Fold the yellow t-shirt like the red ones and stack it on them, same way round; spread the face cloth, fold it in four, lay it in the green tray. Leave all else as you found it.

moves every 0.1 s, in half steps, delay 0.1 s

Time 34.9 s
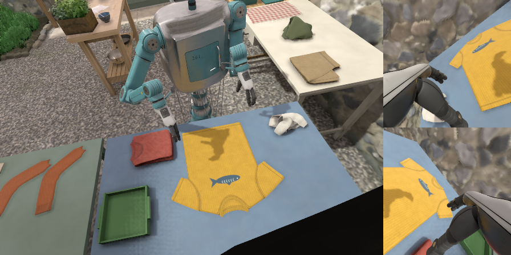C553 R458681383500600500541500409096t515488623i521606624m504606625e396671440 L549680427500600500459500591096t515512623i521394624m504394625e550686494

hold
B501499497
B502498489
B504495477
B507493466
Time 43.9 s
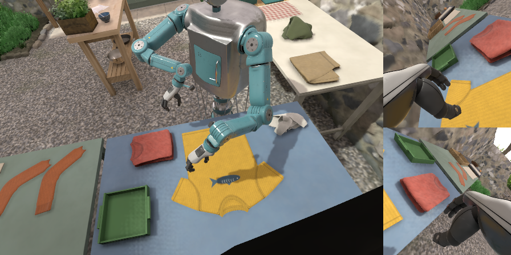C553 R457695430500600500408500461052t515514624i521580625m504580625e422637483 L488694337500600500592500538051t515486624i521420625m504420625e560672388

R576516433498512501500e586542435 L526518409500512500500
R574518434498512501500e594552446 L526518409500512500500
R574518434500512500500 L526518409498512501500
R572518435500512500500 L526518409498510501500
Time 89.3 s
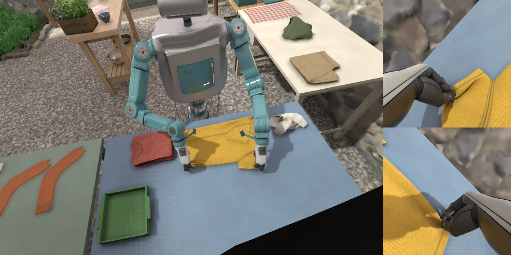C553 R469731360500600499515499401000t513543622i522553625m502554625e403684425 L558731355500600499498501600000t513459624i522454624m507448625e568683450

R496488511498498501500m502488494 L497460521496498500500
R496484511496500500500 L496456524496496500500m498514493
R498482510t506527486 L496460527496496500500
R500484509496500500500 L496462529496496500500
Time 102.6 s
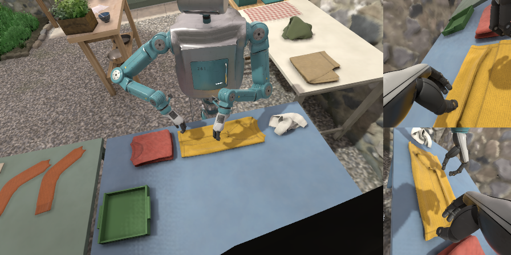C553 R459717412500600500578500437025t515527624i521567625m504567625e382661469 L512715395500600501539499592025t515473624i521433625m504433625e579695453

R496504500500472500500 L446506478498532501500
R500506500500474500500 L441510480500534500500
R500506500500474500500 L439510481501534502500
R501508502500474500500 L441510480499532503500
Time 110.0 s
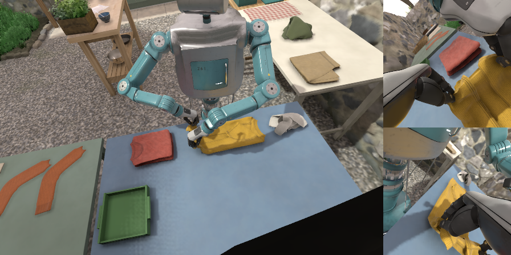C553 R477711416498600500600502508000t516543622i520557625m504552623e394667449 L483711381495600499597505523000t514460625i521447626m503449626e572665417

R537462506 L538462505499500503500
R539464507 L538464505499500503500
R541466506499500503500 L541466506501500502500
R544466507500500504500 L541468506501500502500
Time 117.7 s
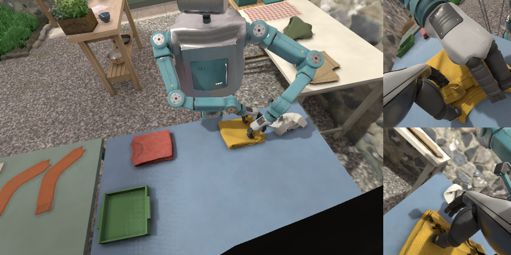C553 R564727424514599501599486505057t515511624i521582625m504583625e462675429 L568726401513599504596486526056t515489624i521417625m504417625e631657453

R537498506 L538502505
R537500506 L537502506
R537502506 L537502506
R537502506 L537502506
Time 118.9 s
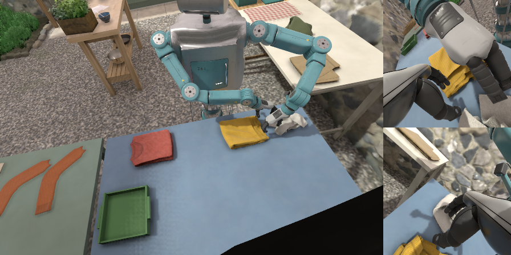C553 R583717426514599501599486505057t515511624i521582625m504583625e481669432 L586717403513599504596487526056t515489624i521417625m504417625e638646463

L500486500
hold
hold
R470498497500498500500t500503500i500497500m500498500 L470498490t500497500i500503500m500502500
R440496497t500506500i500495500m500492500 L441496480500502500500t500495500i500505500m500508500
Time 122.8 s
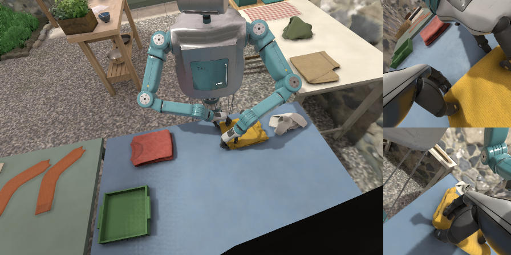C553 R521729421516599503598484515037t515521624i521572626m504573625e422674432 L528729388515599503597485521037t515479624i521427625m504427625e602670431

hold
R500504500 L502502499
Ri500501499 L502504499
R500504500 L500504500
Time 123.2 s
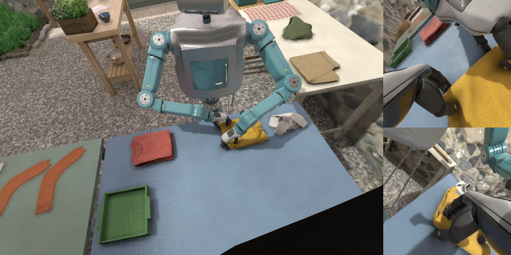C553 R521730421516599503598484515037t515521624i521572626m504573625e422675432 L529730388515599503597485521037t515479624i521427625m504427625e602671431

L500504500
R500504500
L500504500
Ri500500501
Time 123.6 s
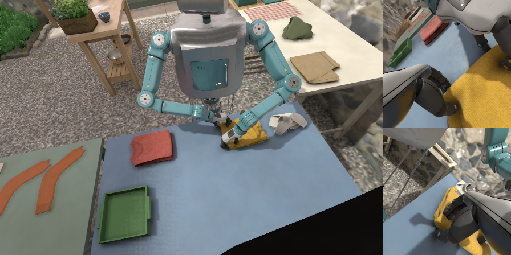C553 R521730421516599503598484515037t515521624i521573625m504573625e422675432 L529730388515599503597485521037t515479624i521427625m504427625e602671431

R500502500
hold
hold
Rt500503500i500497500m500498500 Lt500497500i500503500m500502500
R504500500t500505500i500494500m500495500 L503500501t500495500i500505500m500504500
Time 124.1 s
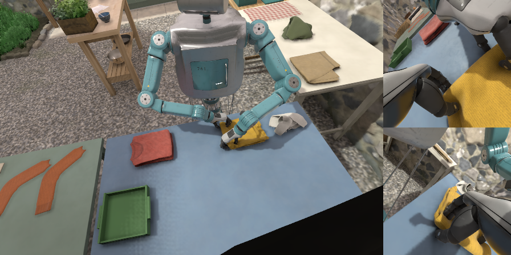C553 R521730421516599503598484515037t515521624i521573626m504573625e422675432 L529730388515599503597485521037t515479624i521427625m504427625e602671431

R507500501t500505500i500494500 L505500502
R510500502t500505500i500494500m500495500 L507500501t500496500i500505500m500504500
R510502502t500504500i500494500m500495500 L507502501t500496500i500505500m500504500
R510502502t500504500i500494500 L508504503t500496500i500505500m500504500
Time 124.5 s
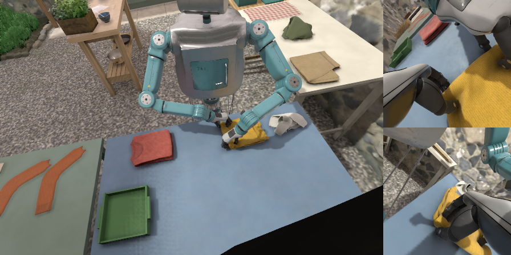C553 R522730422516599503598484515025t516527625i521566626m504567625e423675432 L530730388515599503597485521027t515475624i521433625m504432625e602671431

R508502503t500505500i500494500m500496501 L508504503t500496500i500505500m500504500
R508504503i500493500m500496501 L507502501t500496500i500505500m500504500
R510504502t500505499i500493499m500496500 L509504500t500496500i500506500m500504500
R510504502t500506499i500493499m500495500 L510504502t500496500i500506499m500504500
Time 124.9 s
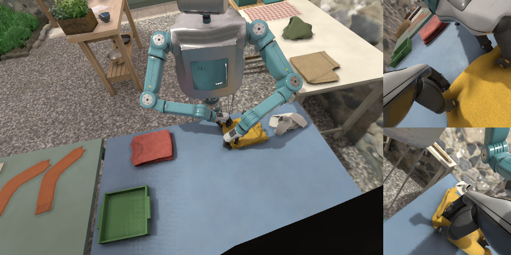C553 R524730422516599503598484515016t515530625i521559626m504561625e425675432 L531730388515599503597485521018t515471624i521438626m504436625e604670432

R510504502i500493499m500495500 L508504503t500496500i500507499m500505500
Rt500501500i500494500 Lt500496500i500507499m500505500
Ri500494500m500496501 L504506500t500495500i500506500m500505500
Ri500493498m500495500 Lt500494500i500507500m500505500
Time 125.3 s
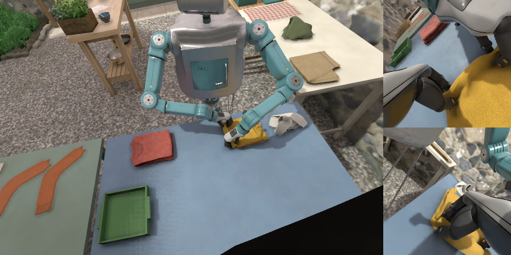C553 R526730422516599503598484515011t514529625i521554626m504556625e426676431 L532730388515599503597485521011t515468625i521443626m504441626e605670433

Ri500493498m500495500 Lt500499499i500504499m500506499
Ri500497499m500494499 Lt500499499i500502498m500506499
Rt501506499i500499499m500498499 Lm500507499
Rt502519495i499491496m500495497 Lm500506499
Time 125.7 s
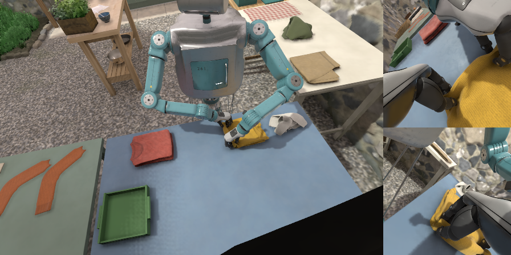C553 R526730422516599503597484515010t514527625i522551626m504552626e427676431 L532731388515599503597485521009t515469625i522445626m504446626e605670433

Rt503531489i498483492m501491495 Lm500507499
Rt505538484i497477489m501488494 Lt501493498i499504498m500503498
Rm501488494 Lt502480494i498513496m501507496
Ri498477488 Lt503468487i498520491m501510493
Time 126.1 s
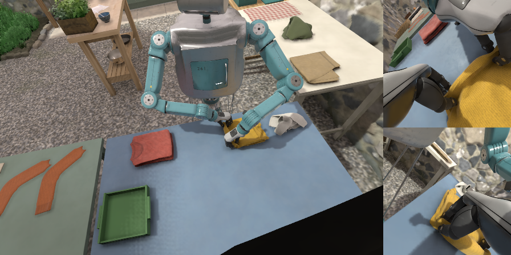C553 R526730422516599503597484515004t514532625i521550625m504552625e427676431 L532731388515599503597485521007t515469625i521445625m504448626e605670433

Rt505536484i497476488m501488494 Lt504465484i498521490m501512493
Rm501487494
hold
Rt505538483i496476487m502487493 Lt504465484i497520490m502512494
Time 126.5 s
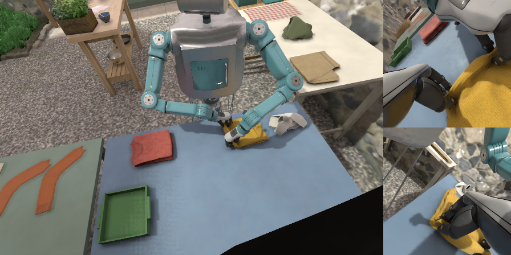C553 R526730422516599503597484515003t515532625i522549625m504551625e427676431 L532731389515599503597485521004t515467624i523448625m503449625e605670433

hold
Rm501487493 Lm503513494
Lt505464484i498521490
hold
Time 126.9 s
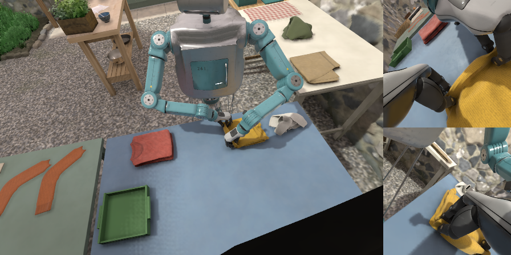C553 R526730422516599503597484516003t515532625i522549625m503550626e427676431 L532730389515599503597485521003t515467624i521448625m507449626e605670433

L502502499
R498506501499500503500 L503500501
R498500501 L501496502502500499500
R498494501 L500490500
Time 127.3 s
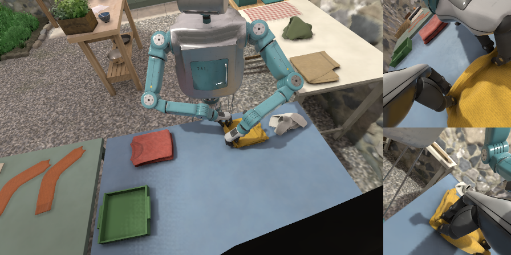C553 R526729422515599502598485516003t515532625i522549625m503550626e427676431 L532730389515599504597484521003t516467625i522449625m508449626e605670433

R498484501501500502500 L500478500501500502500
R500472500500500504500 L502470499499500503500
R500462500499500507500 L502462499498500505500
R502456499499500507500 L502456499497500508500
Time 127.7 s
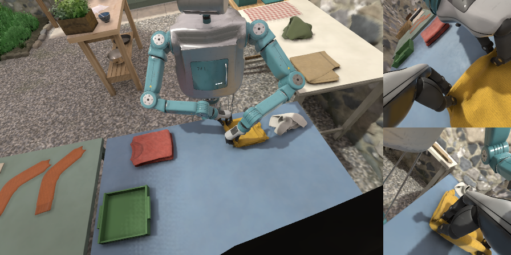C553 R526725422513599502598487516003t515532625i522549625m504550626e427674430 L532725389514599503597486521003t516467625i522449625m508449626e606669432

R502450499500500509500 L500450500498500510500
R500444500498500510500 L499444498498500510500
R498440501498500510500 L497440499498500510500
R496438500498500510500 L496440500498500510500
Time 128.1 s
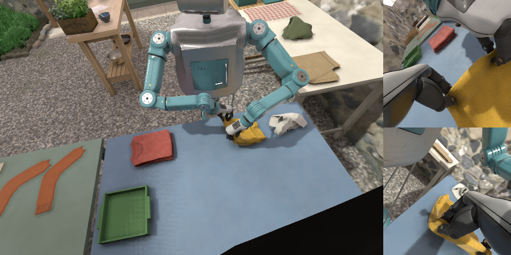C553 R525712422505600501599495516003t515532625i522549625m504550626e428668424 L532712388506600501598494521003t516467625i522449625m509449626e610665433

R495436498500500509500 L493438499498500510500
R492440497500500509500 L489440496499500507500i497521489
R493460499 L492462497500500504500
L496484500
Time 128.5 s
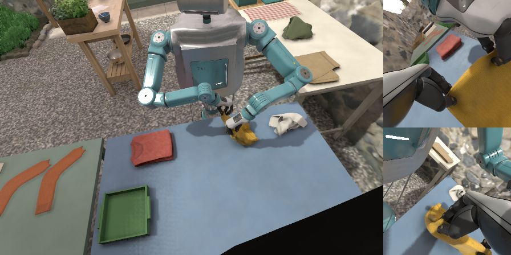C553 R524701422500600500599500516003t515532625i522549625m504550625e429662420 L530701388501600500598499521003t516467625i522449625m509449626e612662432

L500498500
R500500500
hold
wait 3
R495470498 L491472500
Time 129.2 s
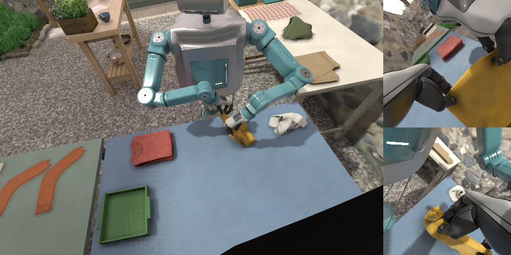C553 R524700422500600500599500516003t515532625i522549625m504550625e429661420 L530700388500600500598500521003t516467625i522449625m509449626e612662431

R485440496 L481442498
R478430496 L474432497498500501500
R473434496e479458490 L471434496
R470436495500500500500 L470434495
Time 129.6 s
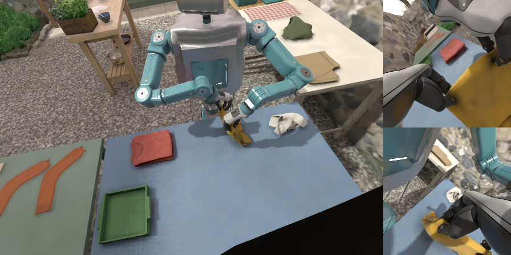C553 R521690421500600500599500516003t515532625i522549625m504550625e427656418 L527691388500600500598500521003t516467625i522449625m509449626e609658428

R466436495 L465436493
R460438496 L459440494
R453440492 L456440493
R452446493 L450444494
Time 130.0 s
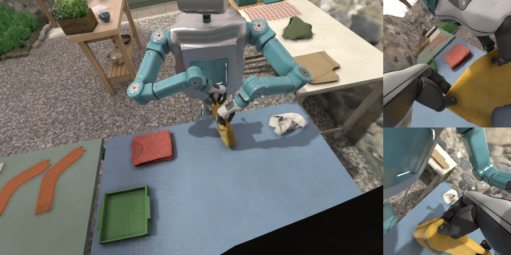C553 R513676420500600500599500516003t515532625i522549625m504550625e421648417 L519677387500600500598500521003t516467625i522449625m509449626e603653421

R448452495 L445452494
R441460494 L441462494e449470470
R436468494 L436468494
R436478494 L435476495
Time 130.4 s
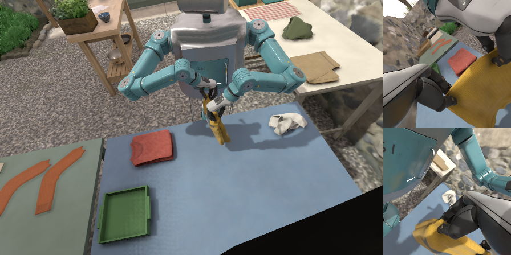C553 R502666419500600500599500516003t515532625i522549625m504550625e412642420 L508666385500600500598500521003t516467625i522449625m509449626e592646414

R438486493 L438486493
R445492492 L447492493
R456496493 L456496493
R470500495 L468498494
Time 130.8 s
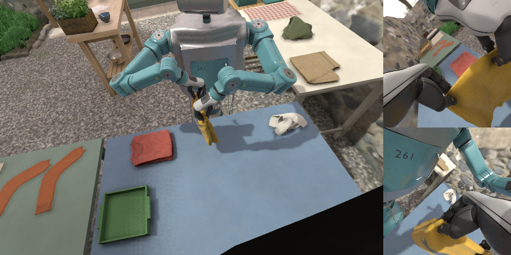C553 R489662417500600500599500516003t515532625i522549625m504550625e401640427 L495663384500600500598500521003t516467625i522449625m509449626e580643410

R480500496 L479500497
R489500496 L490500498
hold
R500500500
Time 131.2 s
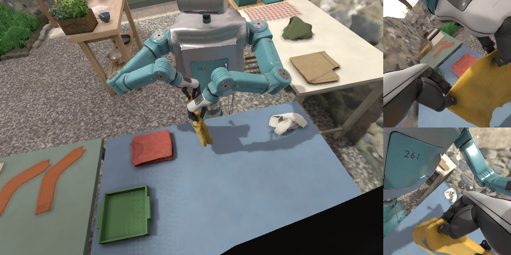C553 R484662416500600500599500516003t515532625i522549625m504550625e398640430 L489662383500600500598500521003t516467625i522449625m509449626e575642409

hold
hold
hold
hold
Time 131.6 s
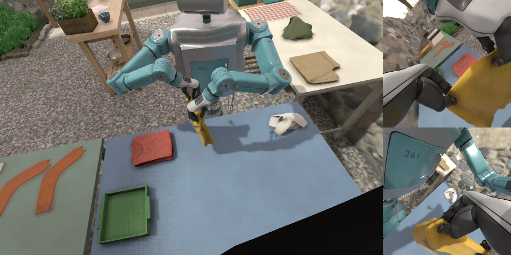C553 R484662416500600500599500516003t515532625i522549625m504550625e398640430 L489662383500600500598500521003t516467625i522449625m509449626e575642409

hold
hold
hold
hold
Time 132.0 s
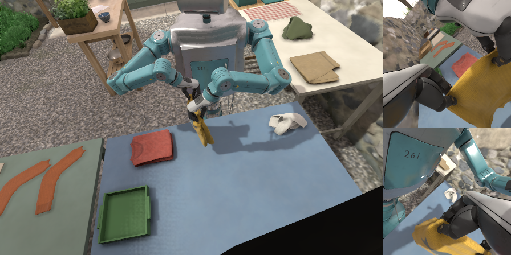C553 R484662416500600500599500516003t515532625i522549625m504550625e398640430 L489662383500600500598500521003t516467625i522449625m509449626e575642409

hold
B500499500
B501495500
B503486500
B504476500
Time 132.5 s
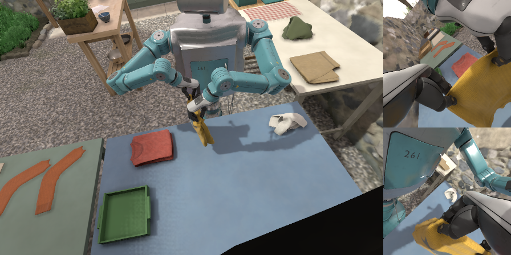C553 R483662416500600500599500516003t515532625i522549625m504550625e397640430 L489662383500600500598500521003t516467625i522449625m509449626e574642409

B506467500
B507459500
B508452500
B509447499
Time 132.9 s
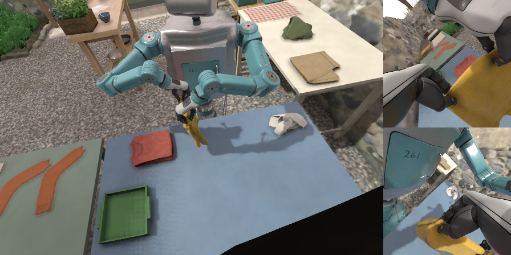C553 R469662414500600500599500516003t515532625i522549625m504550625e383640427 L475662381500600500598500521003t516467625i522449625m509449626e560642406

B511442499
B511438500
B511435500
B512435500
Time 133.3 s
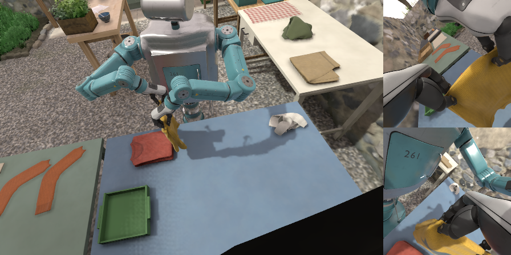C553 R443662410500600500599500516003t515532625i522549625m504550625e357640424 L449662377500600500598500521003t516467625i522449625m509449626e534642402

B512436499
B511438499
B510442500
B509447500
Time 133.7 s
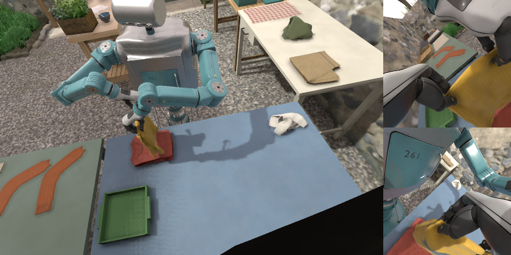C553 R413662405500600500599500516003t515532625i522549625m504550625e327640419 L419663372500600500598500521003t516467625i522449625m509449626e505642398

B508453500
B507460500
B506468500
B504476499
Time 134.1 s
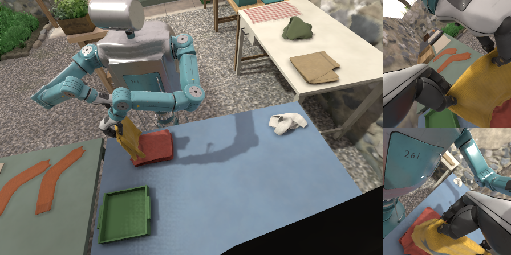C553 R391662402500600500599500516003t515532625i522549625m504550625e306640416 L397662369500600500598500521003t516467625i522449625m509449626e483642394

B503486499
hold
hold
hold
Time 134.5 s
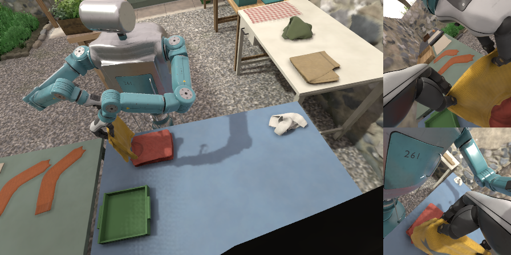C553 R384662401500600500599500515003t515532625i522549625m504550625e298640415 L389662368500600500598500520003t516467625i522449625m509449626e476642393

hold
hold
hold
hold
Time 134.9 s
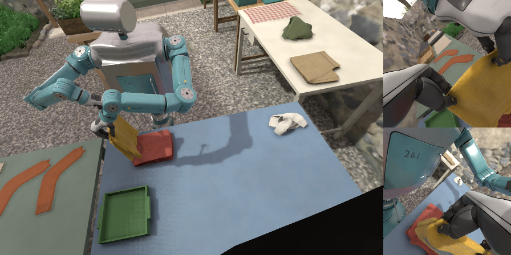C553 R384662401500600500599500515003t515532625i522549625m504550625e299640415 L390662368500600500598500520003t516467625i522449625m509449626e476642393

hold
hold
R487502497499500507500 L489502496499500507500
R478504496498500514500 L479504495496500515500
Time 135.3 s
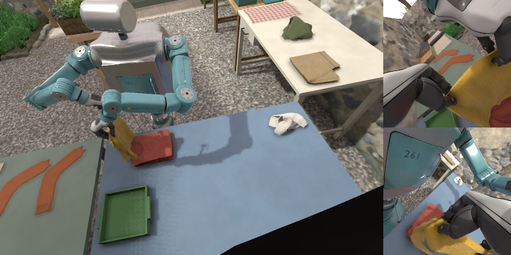C553 R384662401500600500599500515003t515532625i522549625m504550625e299640415 L390662368500600500598500520003t516467625i522449625m509449626e476642393

R472504494496500518500 L472504494496498518500
R472506494496498520500 L472504494496498518500
R470508495498498519500 L470506495496500518500
R470512495497500517500 L470510495496500518500
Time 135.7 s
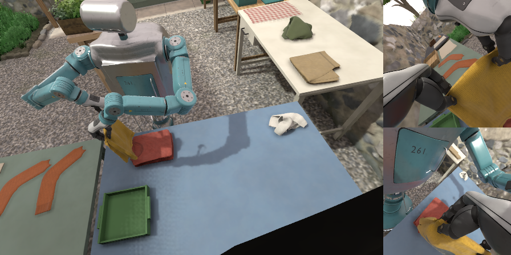C553 R379663400488599498598512516003t515532625i522549625m504550625e298638415 L384663366488599497597512521003t516467625i522449625m509449626e476646394

R468512494496502515500 L469514496497500517500
R466514495497500517500 L467516496497500517500
R466526495496500520500 L466526495496500520500
R468538494497500521500 L468538494495500521500
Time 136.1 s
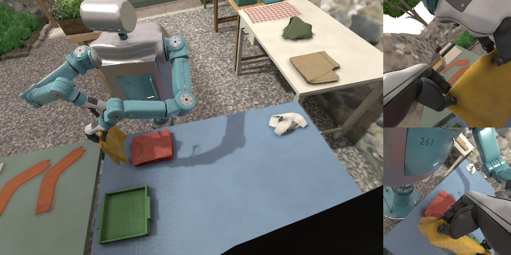C553 R371666399476597496596525515003t515532625i522548625m504549625e297636416 L377666365476597495595525520003t516467625i522448625m509449626e474652396

R476544496497500517500 L476544496496500518500m496514492
R486542498497500513500 L486542498496500511500
R496526500 L495526498498500505500
L500510500499500503500
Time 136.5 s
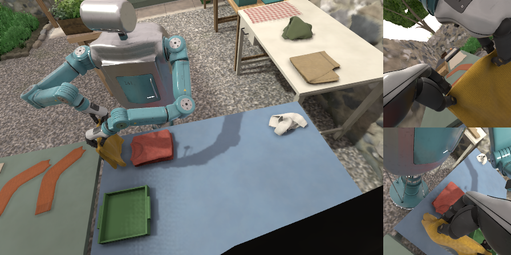C553 R365674398464593494592537515002t515532625i522548625m504549625e297639416 L371674364464593492591536520003t515467625i522448625m508449626e473661399

Lm497514492
hold
hold
Lt505464483m502515492
